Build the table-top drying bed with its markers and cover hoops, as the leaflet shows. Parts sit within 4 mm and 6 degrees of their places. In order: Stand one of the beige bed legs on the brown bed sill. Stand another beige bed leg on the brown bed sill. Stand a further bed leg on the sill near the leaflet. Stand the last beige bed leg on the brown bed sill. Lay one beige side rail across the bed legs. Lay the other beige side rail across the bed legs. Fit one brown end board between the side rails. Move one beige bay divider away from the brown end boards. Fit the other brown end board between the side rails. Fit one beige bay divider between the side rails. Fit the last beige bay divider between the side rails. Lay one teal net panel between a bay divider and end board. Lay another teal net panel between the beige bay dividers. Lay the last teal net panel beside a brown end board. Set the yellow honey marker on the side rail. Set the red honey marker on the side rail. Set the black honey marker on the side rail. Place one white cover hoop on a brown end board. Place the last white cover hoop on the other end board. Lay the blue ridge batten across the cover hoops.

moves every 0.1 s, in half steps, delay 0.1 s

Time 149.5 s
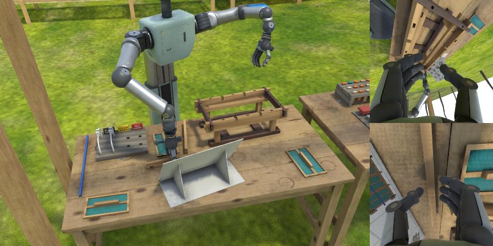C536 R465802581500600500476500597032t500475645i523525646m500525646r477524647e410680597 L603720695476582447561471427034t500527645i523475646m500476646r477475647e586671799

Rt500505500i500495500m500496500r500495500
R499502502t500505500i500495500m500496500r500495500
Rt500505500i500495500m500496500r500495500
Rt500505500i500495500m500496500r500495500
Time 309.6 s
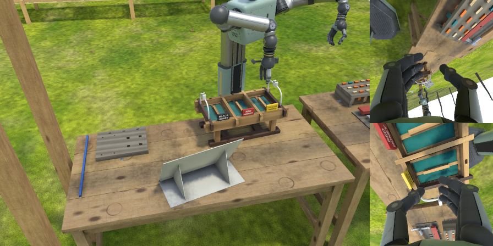C536 R603728659501600499501501600028t500477644i523523646m500523647r477523646e535633667 L741719761476582447562471427034t500527645i523475647m500475647r477475647e722671862

R427500468500524500500t500497501i500501500m500501500e441522515
R452500478500516500500i500502501
R475500490499510502500
R491498496499504502500
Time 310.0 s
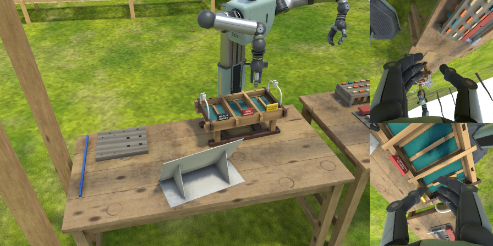C536 R589729653501600499516500599028t500476645i523523646m500523646r477522646e519638670 L741719761476582447562471427034t500527645i523475647m500475647r477475647e722671862

hold
hold
hold
B500498499
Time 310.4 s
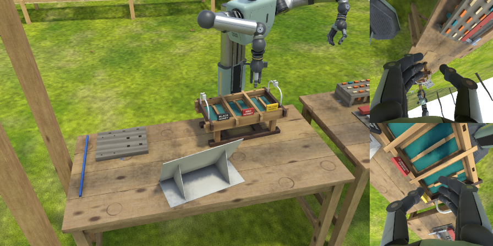C536 R588729653501600499517501598030t500476645i523523647m500523646r477522646e519638671 L741719761476582448562471427034t500527645i523475647m500475647r477475647e722671862

B501493497
B503486495
B504479491
B505471488
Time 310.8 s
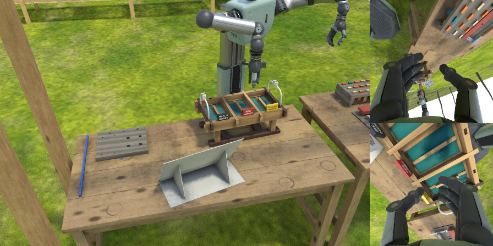C536 R585728651500600499518501598030t500476645i523523647m500523646r477522646e516638669 L739719757475581447561471426034t500527645i523475647m500475647r477475647e721671859

R492502497 B506464485
B507458483
B508453480
B509448478
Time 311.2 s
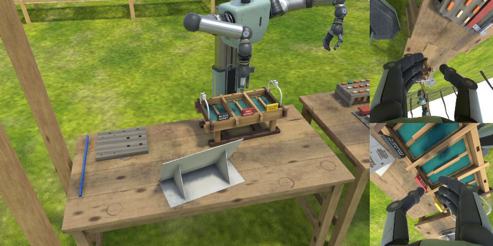C536 R565729639501600499523501597030t500476645i523523647m500523646r477522646e500639662 L724719737473582449557471423034t500527645i523475647m500475647r477475647e713671843

B509444476
B510440474
B511435472
B511431471
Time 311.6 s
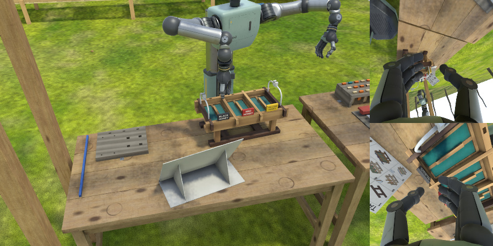C536 R536729624500600499530501595030t500476645i523523647m500523646r477522646e473638652 L702719710469582451552471419034t500527645i523475647m500475647r477475647e698671817

B511430470
B511429469
B511429470
B511429470
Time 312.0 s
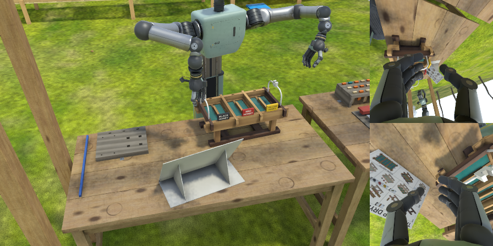C536 R498729608501600499539501592030t500476645i523523647m500523646r477522646e439638642 L671719679465582454544471415034t500527645i523475647m500475647r477475647e678671786

B511430470
B511432471
B511435473
B510439474
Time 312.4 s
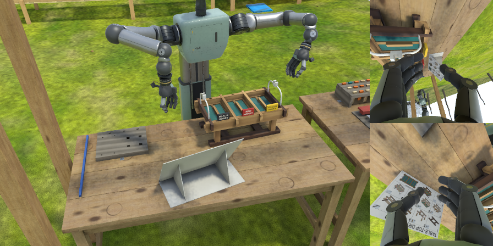C536 R460729596501600499547501588030t500476645i523523647m500523646r477522646e403638635 L639719652461582458536471411034t500527645i523475647m500475647r477475647e655671757

B509443475
B508448477
B508452480
B507458482
